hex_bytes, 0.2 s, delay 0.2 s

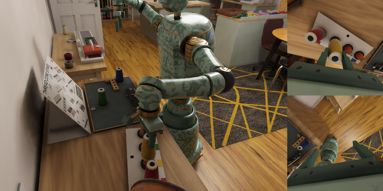R -175 371 1473, 0 100 0, 8 0 100, 110. L 22 517 506, 0 100 0, -40 0 92, 40. Base. Camera 666, 0 54 84, 100 -1 0

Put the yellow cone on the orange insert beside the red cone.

8008008008008008000008068058B8800800800B96800800800
